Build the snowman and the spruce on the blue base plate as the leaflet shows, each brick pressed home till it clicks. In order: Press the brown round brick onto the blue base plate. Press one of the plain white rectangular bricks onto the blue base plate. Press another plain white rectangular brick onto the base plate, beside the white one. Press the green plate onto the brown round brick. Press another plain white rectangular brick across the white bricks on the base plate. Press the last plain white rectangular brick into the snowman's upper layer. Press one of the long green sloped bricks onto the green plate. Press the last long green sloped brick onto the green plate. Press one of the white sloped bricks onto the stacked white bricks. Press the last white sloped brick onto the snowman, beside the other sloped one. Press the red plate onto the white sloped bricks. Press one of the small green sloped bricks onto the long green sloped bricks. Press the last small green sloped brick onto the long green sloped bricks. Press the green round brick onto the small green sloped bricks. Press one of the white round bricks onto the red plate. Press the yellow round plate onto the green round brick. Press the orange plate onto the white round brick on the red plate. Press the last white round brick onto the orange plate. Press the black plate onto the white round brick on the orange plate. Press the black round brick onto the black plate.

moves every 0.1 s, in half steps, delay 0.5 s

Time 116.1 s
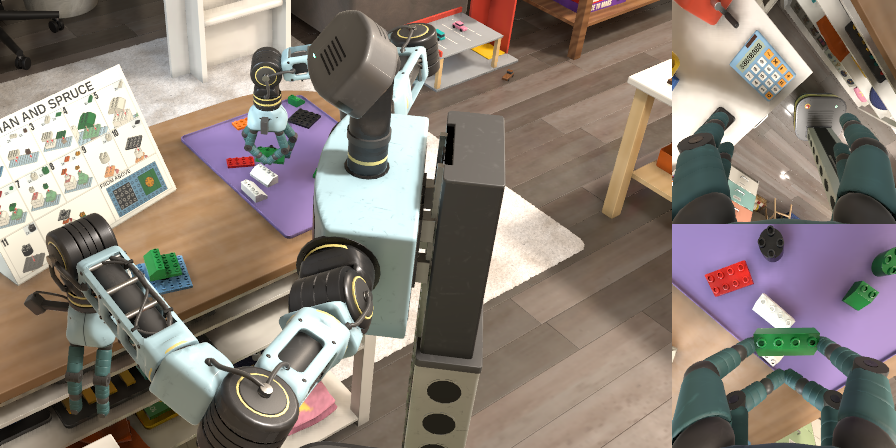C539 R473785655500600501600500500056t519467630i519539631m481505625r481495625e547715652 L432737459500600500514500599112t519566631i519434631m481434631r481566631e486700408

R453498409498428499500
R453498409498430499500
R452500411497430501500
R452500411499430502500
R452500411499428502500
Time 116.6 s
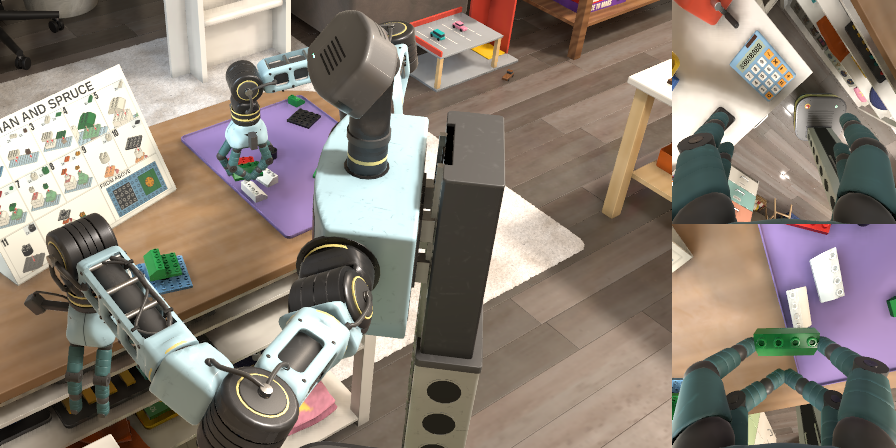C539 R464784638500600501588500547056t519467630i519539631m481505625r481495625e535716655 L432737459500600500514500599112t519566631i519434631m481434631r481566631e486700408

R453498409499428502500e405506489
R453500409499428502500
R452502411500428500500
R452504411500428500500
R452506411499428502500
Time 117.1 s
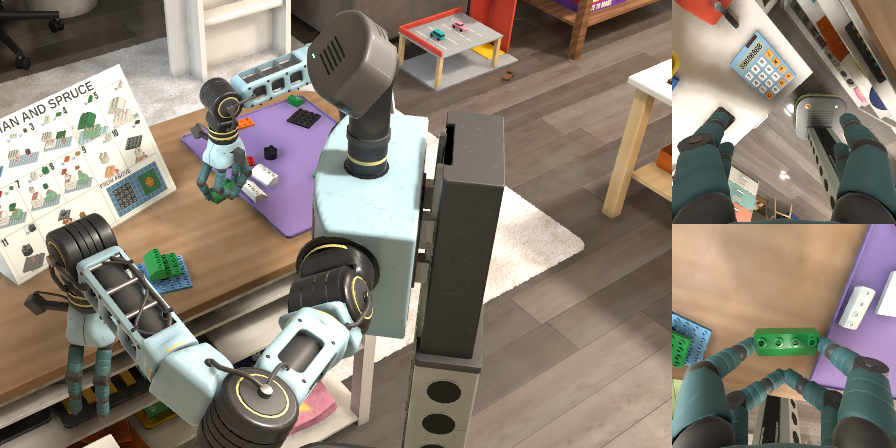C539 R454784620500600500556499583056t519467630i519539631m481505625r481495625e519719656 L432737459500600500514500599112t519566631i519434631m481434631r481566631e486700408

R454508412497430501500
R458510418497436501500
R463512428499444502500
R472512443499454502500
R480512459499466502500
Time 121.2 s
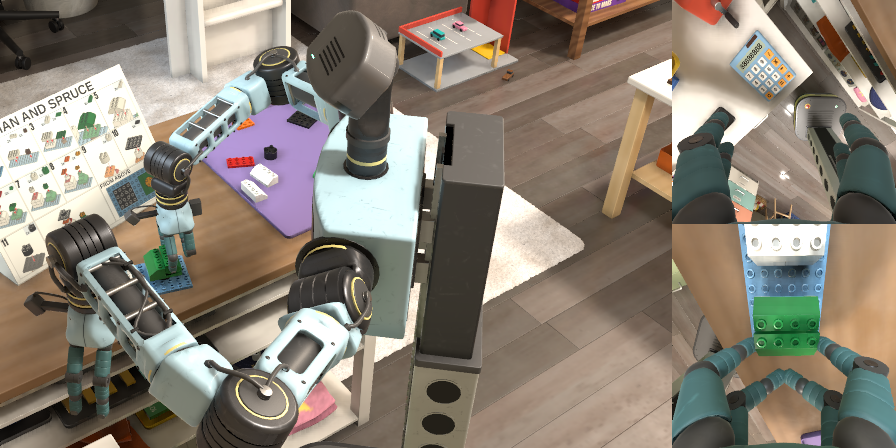C539 R435795585500600502465498594056t519467630i519539631m481505625r481495625e484726642 L432737459500600500514500599112t519566631i519434631m481434631r481566631e486700407

R503522503499500497500
R503512503t500533489
R501502503
R501500503
hold
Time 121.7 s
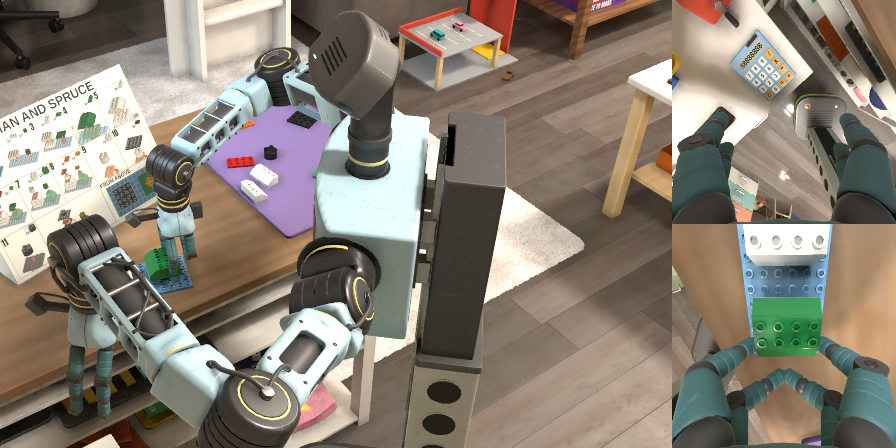C539 R435797585499600502465498594056t519467630i519540631m481505625r481495625e484726642 L432737458500600500514500599112t519566631i519434631m481434631r481566631e486700408

hold
hold
R502500501500500500500
hold
hold
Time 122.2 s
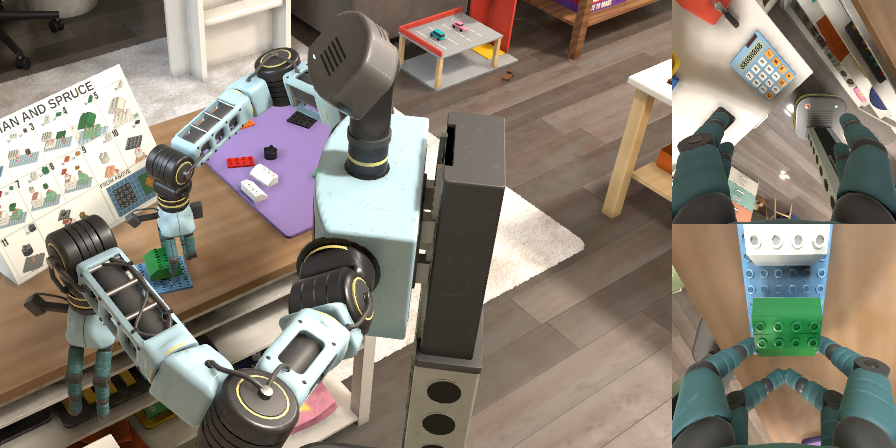C539 R435796585499600502465498594056t519467630i519540631m481505625r481495625e484726642 L432738459500600500514500599112t519566631i519434631m481434631r481566631e486700408

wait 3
Rm500477484r500523483
Rm500478484r500522483
Rt500531490i500451481m500479484r500521484
Rt500516497i500474496m500491494r500509494
Rt500499500i500501500m500503500r500496500
Rt500498500i500502500m500506501r500494501
R502500501t500496500i500504500m500508501r500492501
Rt500489501i500510500m500523504r500478504
Rt500484501i500514500m500532505r500468505
Rt500491501i500508500m500529504r500471504
Rt500501500i500501500m500519502r500480502
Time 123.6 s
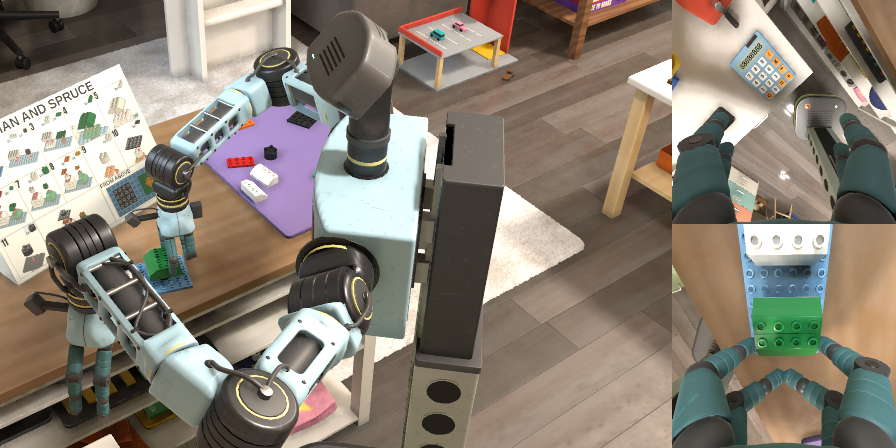C539 R435796585499600502465498594061t519465630i519542631m481508625r481492625e484726642 L432737459500600500514500599112t519566631i519434631m481434631r481566631e486700407

Ri500494500
Ri500491500m500504500
Rt500501500i500493500m500502500
hold
hold
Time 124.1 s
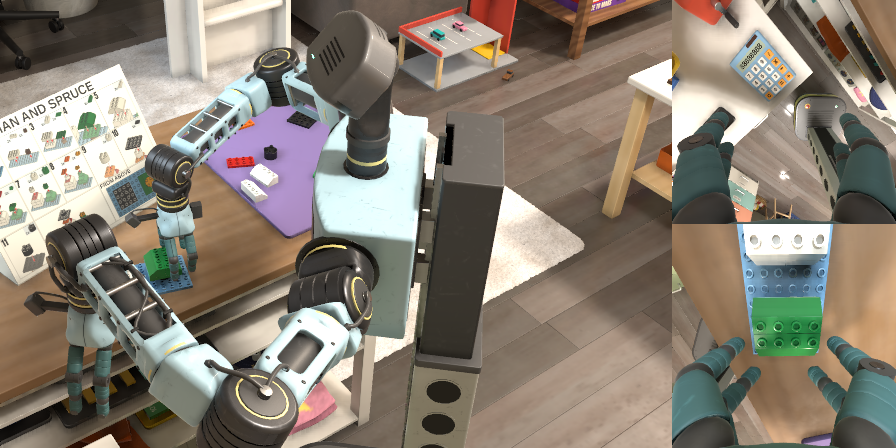C539 R435796585499600502465498594084t519453631i519553631m481540631r481460631e484726642 L432737459500600500514500599112t519566631i519434631m481434631r481566631e486700407

R502474501t500497500i500502500m500503500r500497500
R504450506501500498500
R516438528502496496500
R530442558500492494500
R546454593501488492500
R558462621502484490500
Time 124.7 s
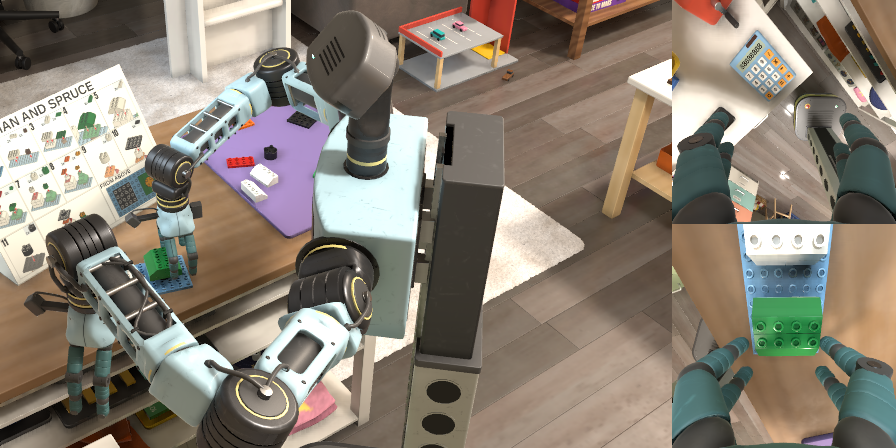C539 R435796585499600502465498594072t519456631i519545631m481544631r481456631e484726642 L432737459500600500514500599112t519566631i519434631m481434631r481566631e486700407

R565474637505482489500
R570484644505480487500
R571492646508480486500
R571496648508480486500
R573498649508480486500
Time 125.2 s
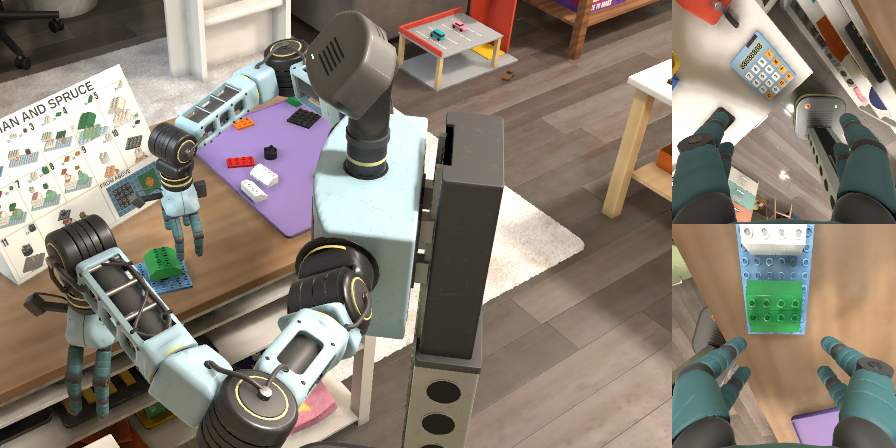C539 R441785597503600502460499592077t519453631i519547631m481547631r481453631e494721649 L432738459500600500514500599112t519566631i519434631m481434631r481566631e486700407

R573500647507480488500
R573502647507480488500
R573504647507480488500
R573516647509482489500
R570528644509482489500
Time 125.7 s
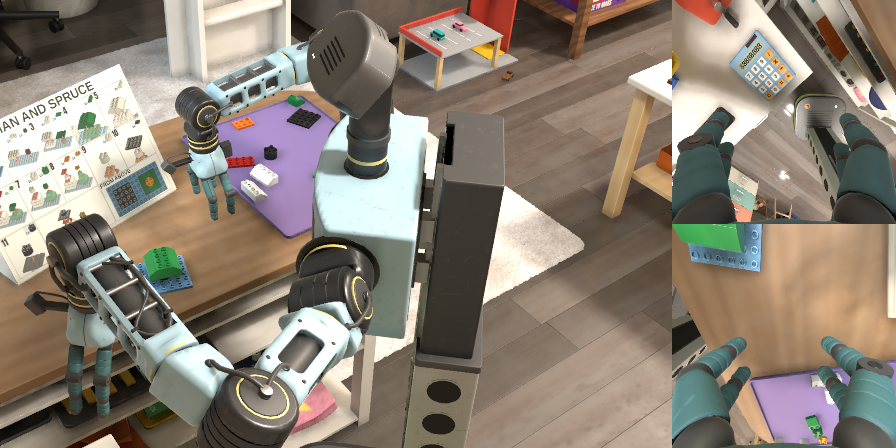C539 R452783622509599506450499586077t519453631i519547631m481547631r481453631e516719655 L432737459500600500514500599112t519566631i519434631m481434631r481566631e486700407

R564540628508484490500
R554546609508484490500e532502496
R542546582
R529542555506492496500
R517532531
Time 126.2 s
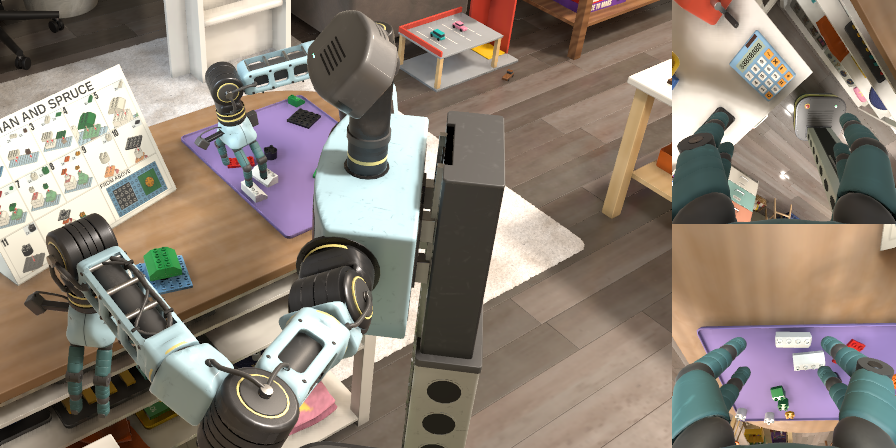C539 R467785654516598512438500578077t519453631i519547631m481547631r481453631e533717655 L432737459500600500514500599112t519566631i519434631m481434631r481566631e486700408

R509522515
hold
hold
hold
hold
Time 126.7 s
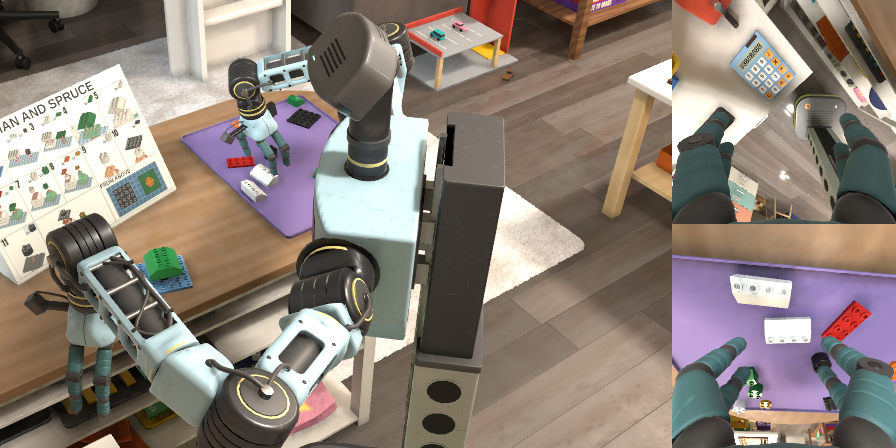C539 R475793669519597517433500574077t519453631i519547631m481547631r481453631e537717655 L432737459500600500514500599112t519566631i519434631m481434631r481566631e486701408

hold
hold
hold
hold
R502498496
hold
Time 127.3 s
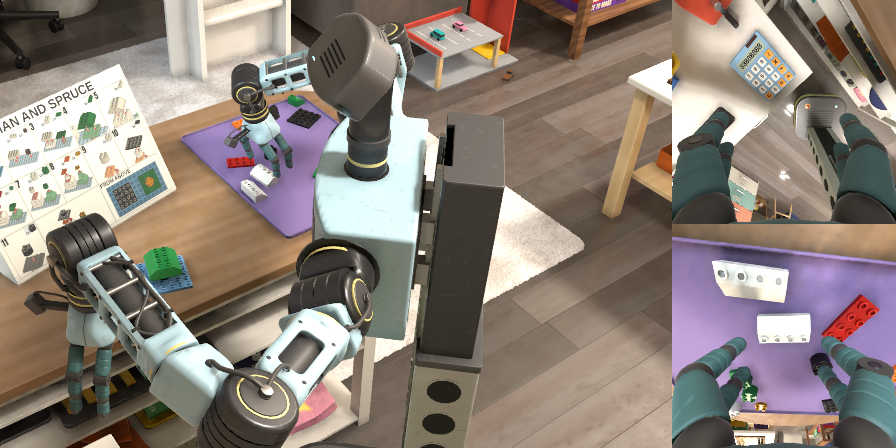C539 R475795670519597518432500573077t519453631i519547631m481547631r481453631e537717655 L432737459500600500514500599112t519566631i519434631m481434631r481566631e486701408

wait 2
R502520501500498500500t500501500i500499500m500499500
R504538502t500507500i500490500m500490500r500509500
R504546502t500503500i500498500m500497500r500503500
R503538499500498500500t500509500i500487500m500487500r500513500
R501524498t500498500i500502500m500503500r500498500
Ri500503500
Ri500506500m500506500
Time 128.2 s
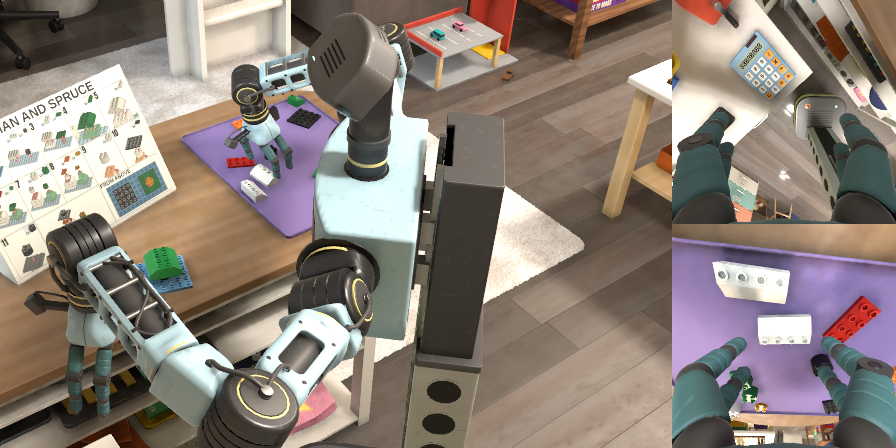C539 R475798670519597518432500573074t519455631i519545631m481545631r481454631e536717655 L432737459500600500514500599112t519566631i519434631m481434631r481566631e486701408

hold
Rr500499500
hold
Rt500506500i500495500m500495500r500505500
R503498499t500512500i500489500m500489500r500511500
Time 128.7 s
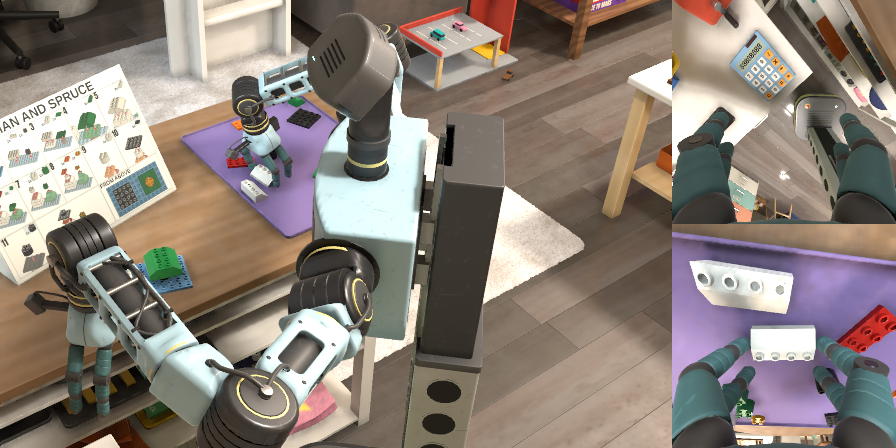C539 R475803670519597518431500572070t519456631i519543631m481543631r481457631e534718655 L432737459500600500514500599112t519566631i519434631m481434631r481566631e486701408

Rt500512500i500489500m500489500r500512500
Rt500512500i500489500m500489500r500512500
R503494499t500499500i500501500m500488500r500512500
R503470499m500488500r500512500
R502444496i500501500m500487500r500513500
R489426480500502500500t500501500m500493500r500507500
R472420458500504500500t500515498i500480497m500484494r500516494
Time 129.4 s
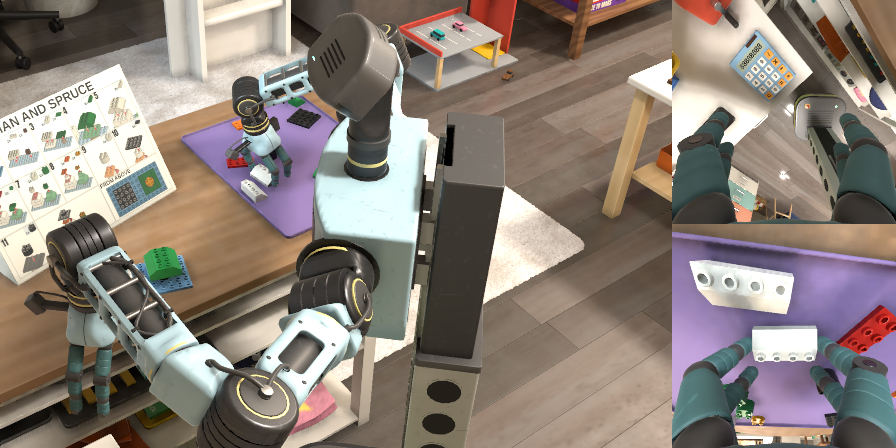C539 R475803670519597518431500572059t519464631i519539632m481535631r481466631e535718655 L432737459500600500514500599112t519566631i519434631m481434631r481566631e486701408

R450424432500508500500t500527493i500461489m500470484r500529484
R431430406500512500500t500534488i500450480m500463475r500537475
R417446388498514499500t500532489m500473482r500526482e413510507
R410462376500516500500t500533489i500448479m500476484r500524484e393506503 Le500496500
R408478371500516500500i500449479
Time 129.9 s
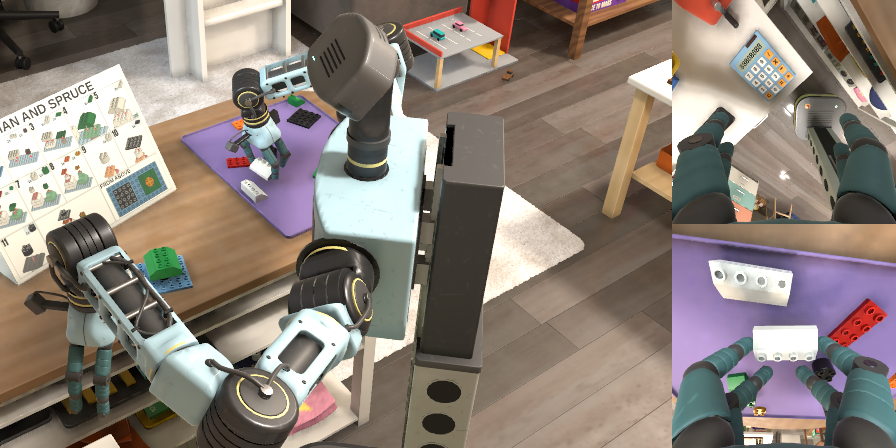C539 R474793668519597518432500573060t519464631i519540632m481518631r481483631e537717655 L432737459500600500514500599112t519566631i519434631m481434631r481566631e486701408

R406488370500516500500
R406494370500516500500
R406498370500516500500
R405498368500516500500
R405498368499516502500
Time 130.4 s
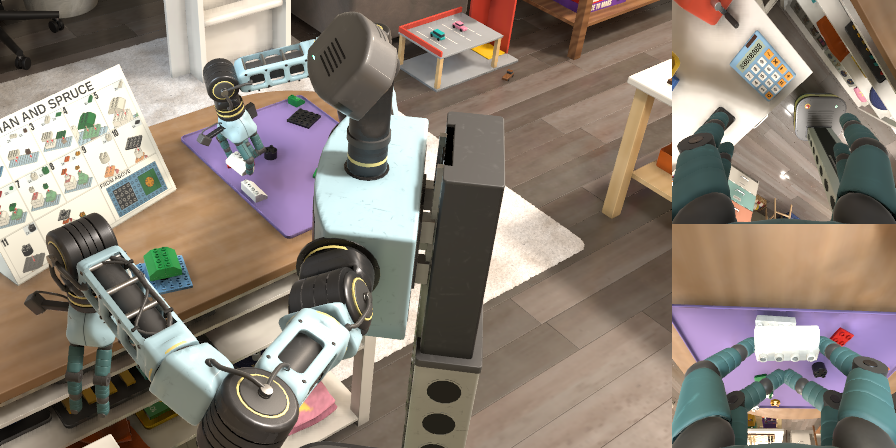C539 R458784647520597516439500579056t519467630i519539631m481505625r481495625e521718656 L432737459500600500514500599112t519566631i519434631m481434631r481566631e486700408

R405498368499516502500
R407500369499516502500
R407500369499516502500
R405502368499516502500
R405504368498514504500
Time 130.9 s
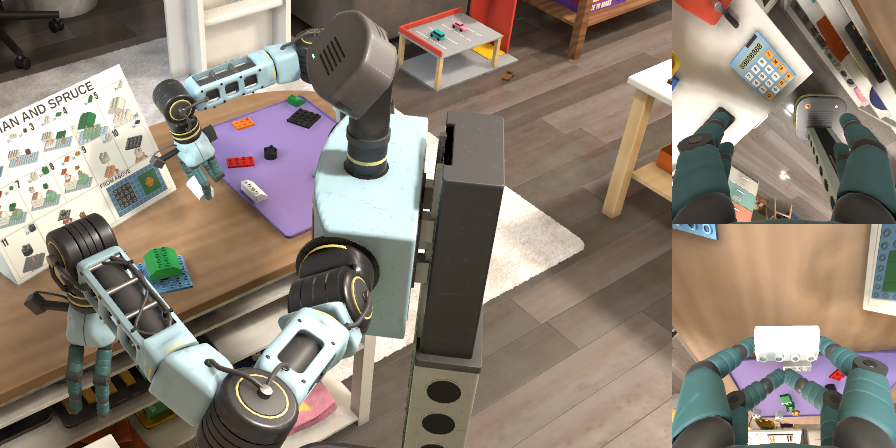C539 R441783625522596514447500585056t519467630i519539631m481505625r481495625e495720649 L432737459500600500514500599112t519566631i519434631m481434631r481566631e486700408

R407508369498514504500
R415512381498514504500
R426514396499512502500
R444516421499510502500
R459516442
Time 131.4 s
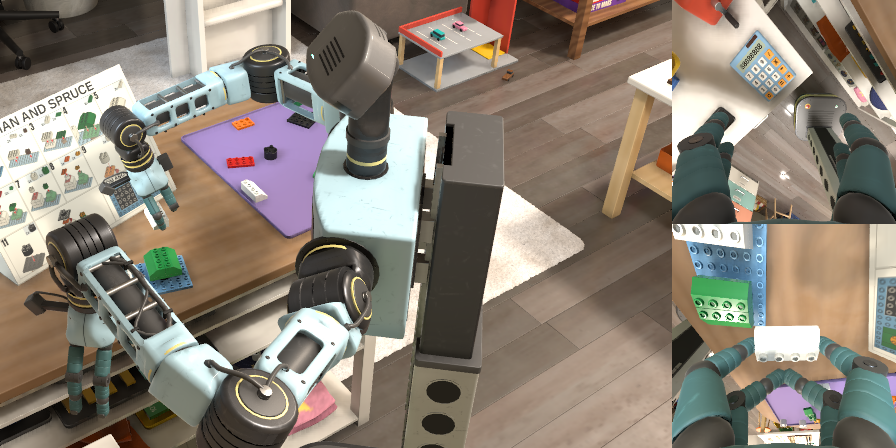C539 R421783597524596512457500590056t519467630i519539631m481505625r481495625e472723631 L432737459500600500514500599112t519566631i519434631m481434631r481566631e486700407

R477514467498504504500
R488512486
R497508497
hold
hold
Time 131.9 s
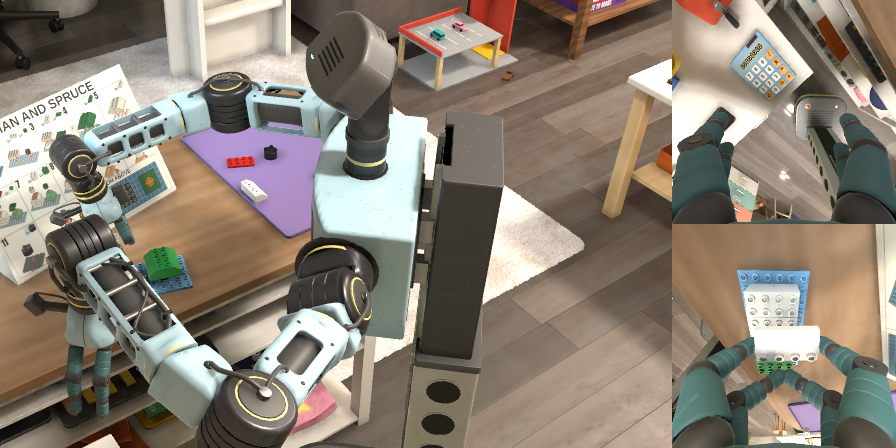C539 R407785578526596510464500593056t519467630i519539631m481505625r481495625e460725608 L432738458500600500514500599112t519566631i519434631m481434631r481566631e486700407

hold
hold
hold
hold
R502500505
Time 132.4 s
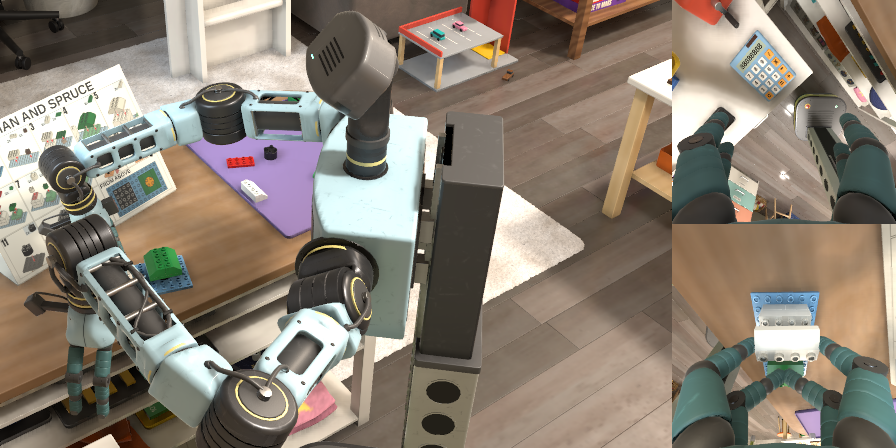C539 R405787575524597509465500594056t519467630i519539631m481505625r481495625e459725606 L432738459500600500514500599112t519566631i519434631m481434631r481566631e486700407

hold
hold
R503498503
R504498502
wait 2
R501510498504500495500
R502518494508500490500
R502520494508498490500
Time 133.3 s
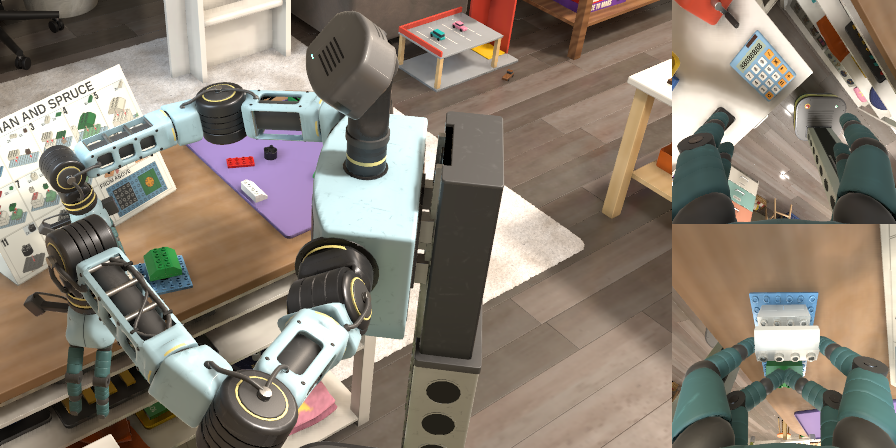C539 R405787575524597509465500594056t519467630i519539631m481505625r481495625e459725606 L432738459500600500514500599112t519566631i519434631m481434631r481566631e486700407

R502516496
R503510499
hold
hold
hold
hold
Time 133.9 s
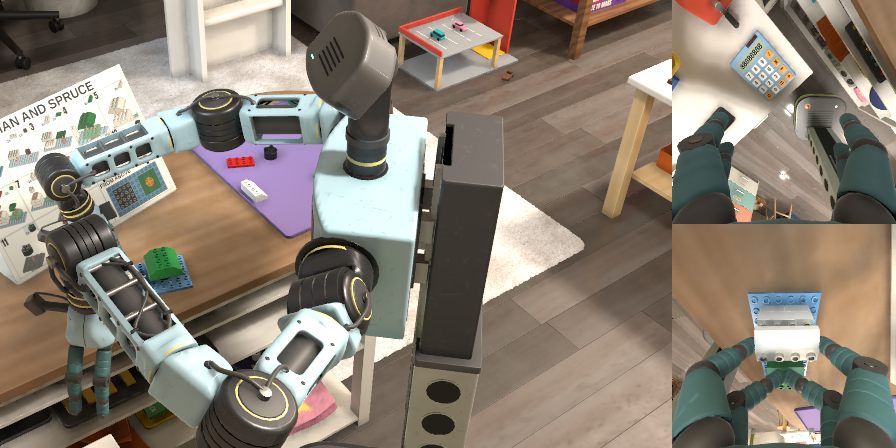C539 R405790574529595513465498594056t519467630i519539631m481505625r481495625e458727600 L432738458500600500514500599112t519566631i519434631m481434631r481566631e486700407

R504500502
R503502503
R505506504
R503508503
R504512502
R504518502
R504524502
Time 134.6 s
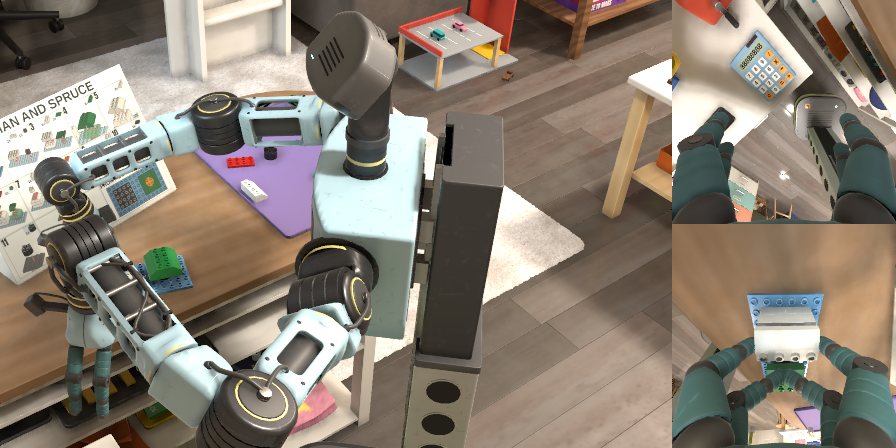C539 R405791574529595513464498593056t519467630i519539631m481505625r481495625e458727600 L432738459500600500514500599112t519566631i519434631m481434631r481566631e486700407

R504528502
R505528504
hold
R503512503
R502502505
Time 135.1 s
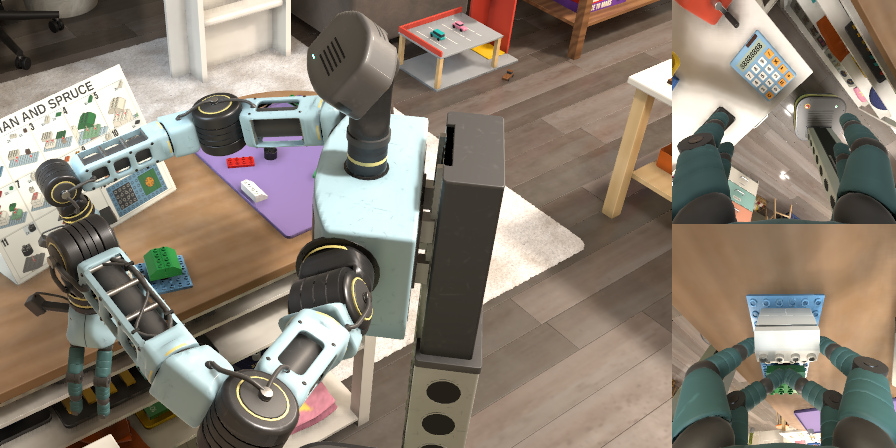C539 R405792574528595513465498593056t518468630i519540631m481505625r481495625e458728599 L432737458500600500514500599112t519566631i519434631m481434631r481566631e486700407

hold
R503502503
R503502503
hold
hold
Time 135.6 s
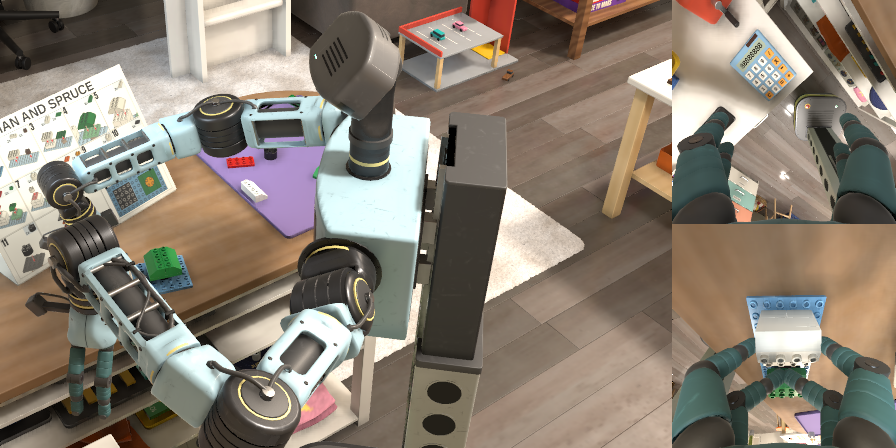C539 R405793574528595513465498593056t518468630i519541631m481505625r481495625e458728599 L432738458500600500514500599112t519566631i519434631m481434631r481566631e486700408

R502500501500500500500
hold
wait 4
Rm500477484r500523484
Rt500532489m500477483r500523483
Rt500523494i500461490m500484489r500516489
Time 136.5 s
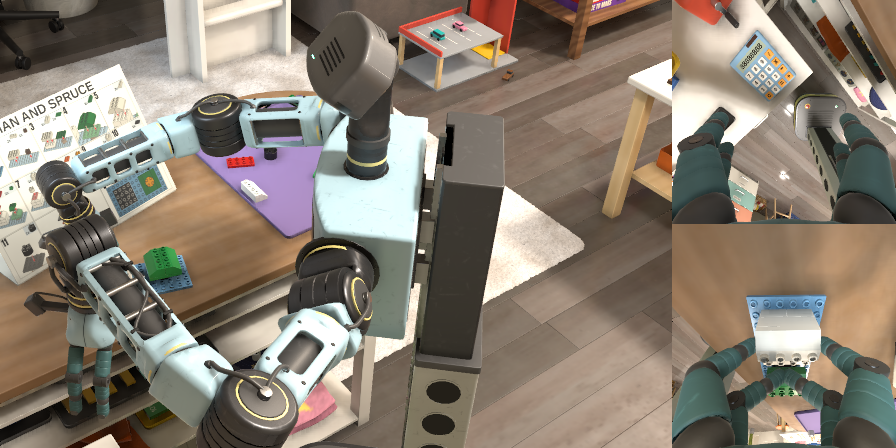C539 R405793574528595513465498593057t518468630i519541631m481505625r481495625e458728600 L432737459500600500514500599112t519566631i519434631m481434631r481566631e486700407

Rt500507499i500488499m500497497r500503497
Rt500499500i500501500m500504500r500496500
Rt500497500i500503500m500507501r500493501
Rt500495500i500505500m500510501r500490501
Rt500484501i500515500m500532505r500468505
R504498502t500486501i500513500m500532505r500468505
Rt500494501i500506500m500526504r500474504
Rt500502500i500496500m500514501r500486501
Ri500492500
Ri500490500
hold
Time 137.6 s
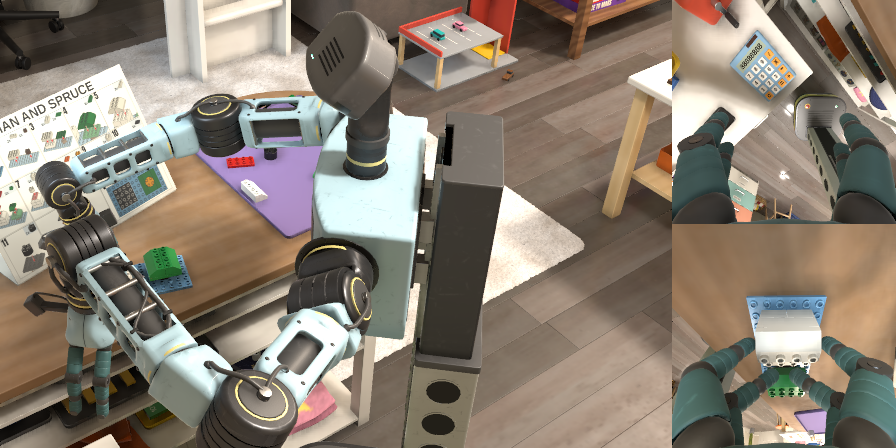C539 R405793574528595513464498593083t518454631i519554631m481531630r481470630e458728599 L432738459500600500514500599112t519566631i519434631m481434631r481566631e486700407

hold
hold
R503470503t500497500i500502500m500503500r500497500
R505442509
R523430529499498502500
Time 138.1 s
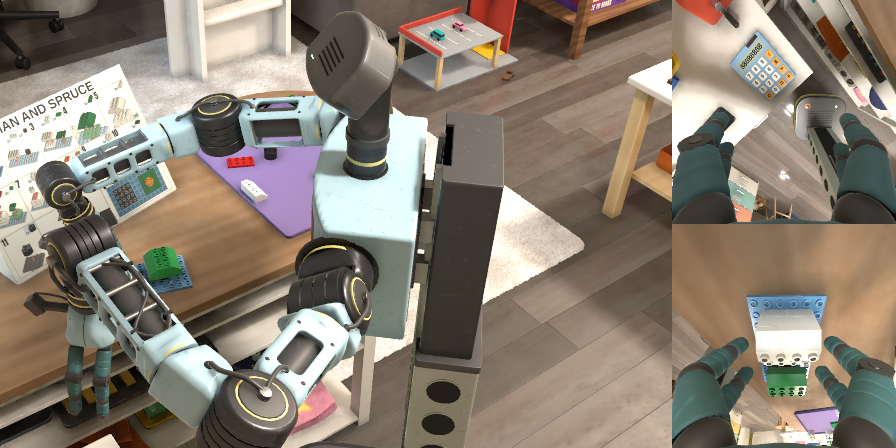C539 R405793574528595513465498593075t518456631i519547631m481544631r481456631e458728600 L432738459500600500514500599112t519566631i519434631m481434631r481566631e486700407

R545436553498496504500
R571450584495492507500
R589462608494490508500
R603474623494490510500
R609484629494490510500
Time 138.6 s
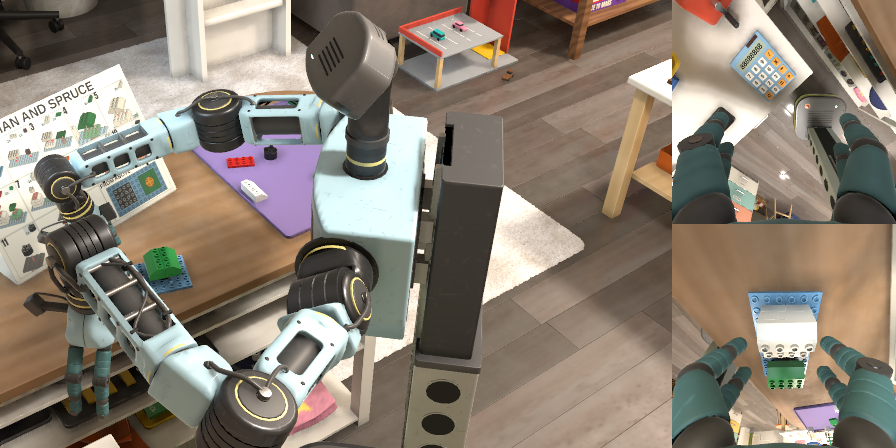C539 R406787575528595513464498593077t518453631i519546631m481546631r481454631e458725603 L432738458500600500514500599112t519566631i519434631m481434631r481566631e486700407

R611490630492490510500
R613496631492488510500
R611498630492488510500
R611500630494488510500
R611498630494490510500
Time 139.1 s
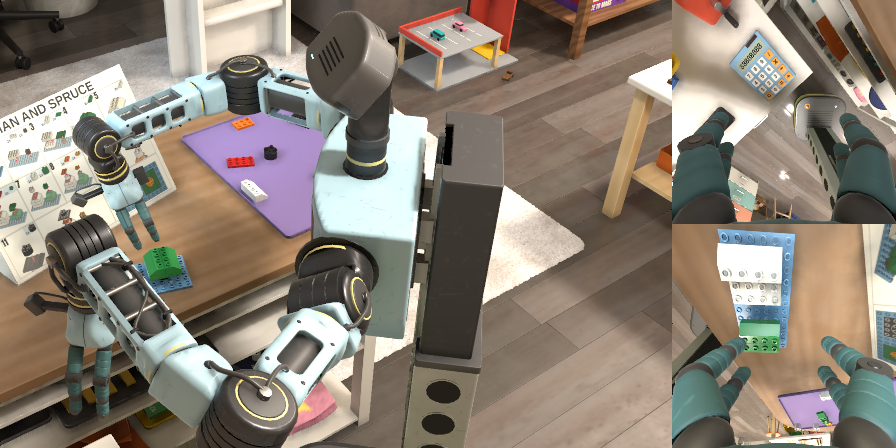C539 R421779594520597511459498591077t518453631i519547631m481547631r481453631e473722632 L432737459500600500514500599112t519566631i519434631m481434631r481566631e486700407

R611500628492490510500
R611504628492490510500
R610512628492488510500
R606530626494488508500
R600548619494490508500
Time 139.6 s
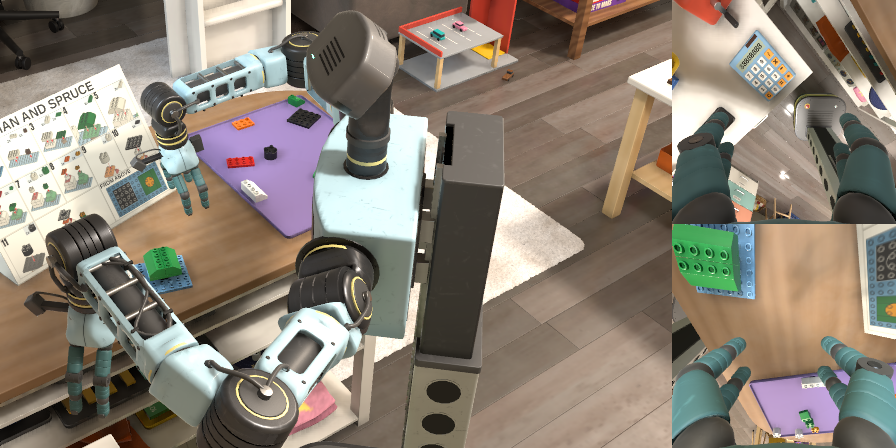C539 R443779622510599507451499587078t518453631i519547631m481547631r481453631e503720652 L432737459500600500514500599112t519566631i519434631m481434631r481566631e486700407

R587564603494492508500e603488486
R571572584495494507500
R552566558498494506500
R535556536
R520538519
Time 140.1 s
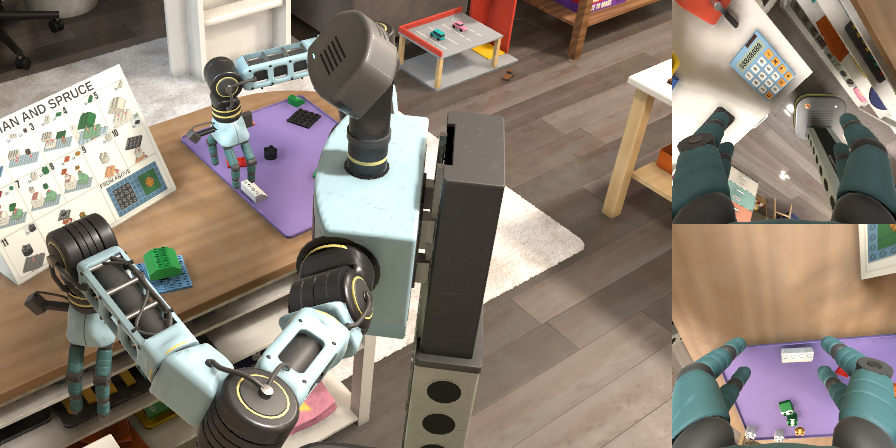C539 R462783644503600502445500584078t518453631i519547631m481547631r481453631e534716655 L432737459500600500514500599112t519566631i519434631m481434631r481566631e486700408

R510524508
hold
hold
hold
R503500499
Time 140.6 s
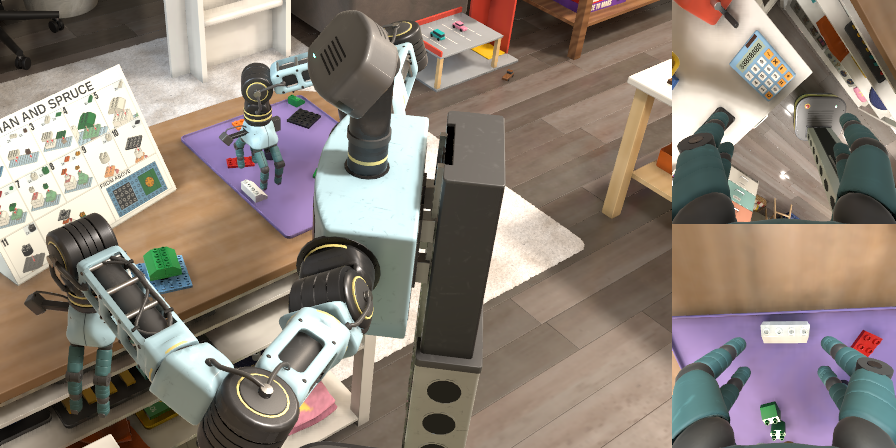C539 R471795656500600500442500582078t518453631i519547631m481547631r481453631e544715653 L432737459500600500514500599112t519566631i519434631m481434631r481566631e486700408

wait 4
R502498496
hold
hold
R501500498
hold
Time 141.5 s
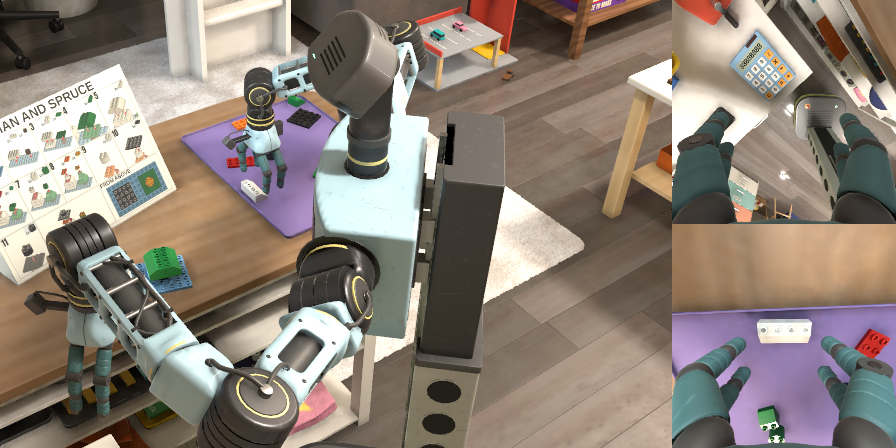C539 R472797656500600500442500582078t518453631i519547631m481547631r481453631e543715653 L432737459500600500514500599112t519566631i519434631m481434631r481566631e486700408

hold
R502520501t500504500i500496500m500496500r500505500
R502538501t500512500i500483500m500483500r500517500
R502544501t500505500i500493500m500493500r500508500
R502538501t500499500i500502500m500502500r500498500
hold
R503512499t500497500
hold
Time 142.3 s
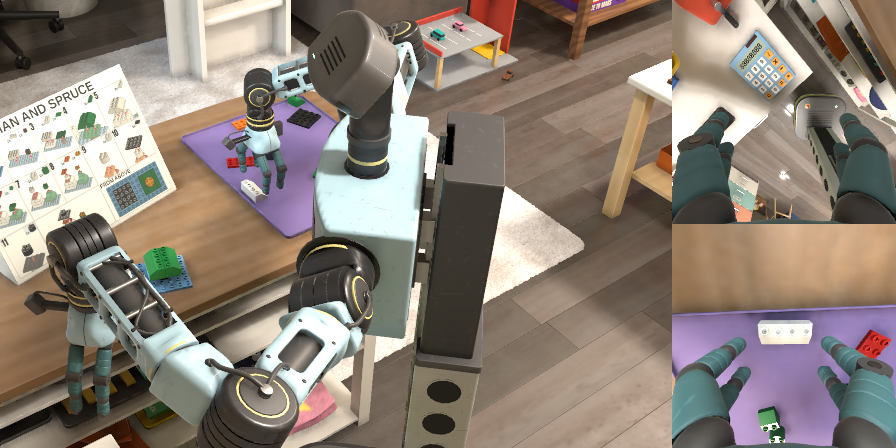C539 R472798656500600500442500582074t518455631i519545631m481545631r481455631e542715654 L432737459500600500514500599112t519566631i519434631m481434631r481566631e486700408

hold
hold
R503500499t500506500i500495500m500495500r500506500
R503500497t500512500i500489500m500489500r500512500
Rt500512500i500489500m500489500
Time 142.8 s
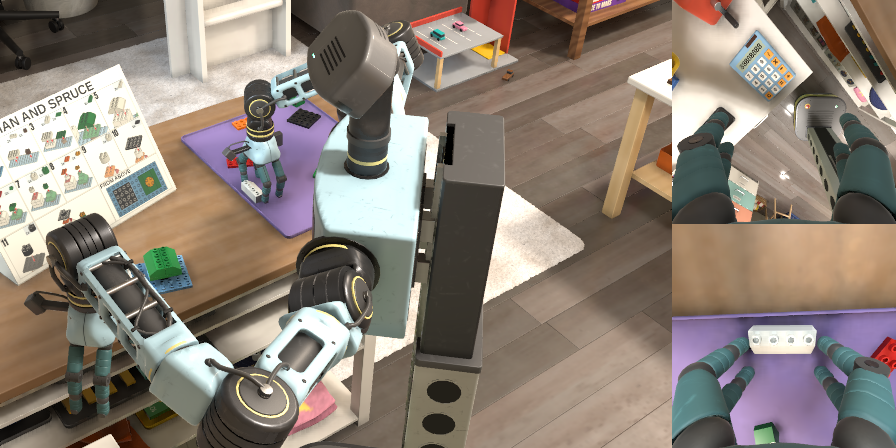C539 R472804656500600500442500582071t518456631i519544631m481544631r481457631e541716654 L432737459500600500514500599112t519566631i519434631m481434631r481566631e486700408

R503494497t500512500i500489500m500489500r500512500
R503470499t500499500i500501500m500488500r500512500
R499442497m500488500r500512500
R488422482500502500500i500501500m500487500r500513500
R471414460498504499500t500501500r500508500
R448414431500508500500t500514498i500481497m500484494r500515494
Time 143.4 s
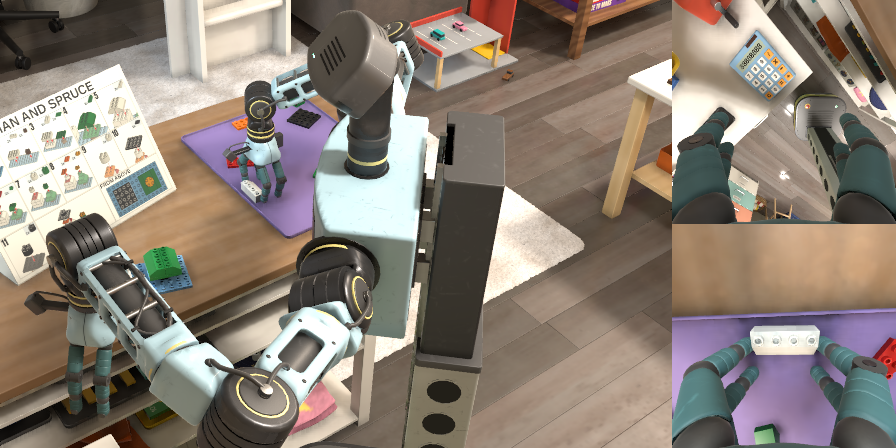C539 R472804656500600500442500582059t518464631i519540632m481534631r481468631e541716654 L432737459500600500514500599112t519566631i519434631m481434631r481566631e486700408

R429420404500510500500t500527493i500462490m500471484r500529484
R416438385500510500500t500534488i500450480m500463475r500537474
R407456373500512500500i500451481m500473482r500527481
R403476367498512499500t500533488i500449479r500525483
R401488364498512499500t500533489m500476484e354522496
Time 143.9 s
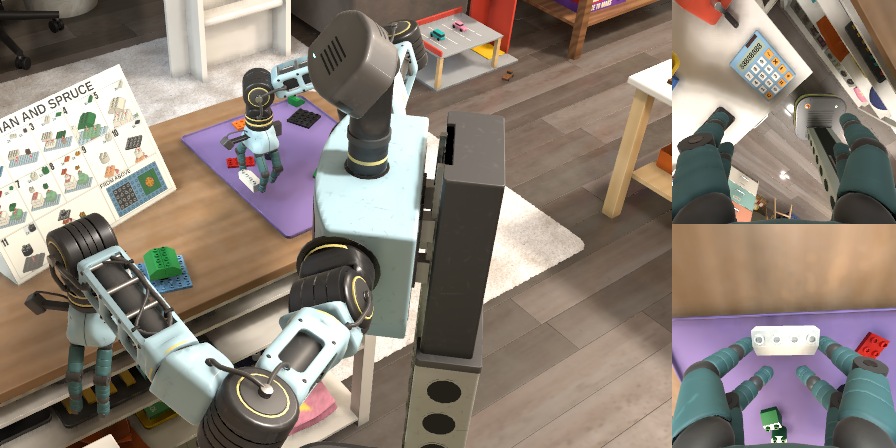C539 R468791651500600500444500583060t518464631i519540632m481517631r481484631e542715654 L432737459500600500514500599112t519566631i519434631m481434631r481566631e486700408

R399494361500512500500e347516482
R399496361499512502500
R399498361499514502500
R399498361499514502500
R401502362499514502500
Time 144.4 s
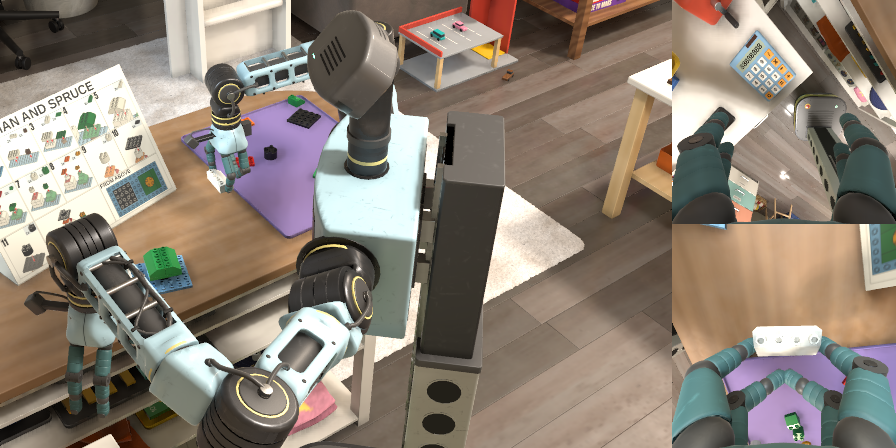C539 R452783630500600500450500586056t518467630i519540631m481506625r481496625e520719656 L432737459500600500514500599112t519566631i519434631m481434631r481566631e486700408

R402506364499512502500
R411512375498512504500
R420514389498510504500
R438516414
R456516439499506502500
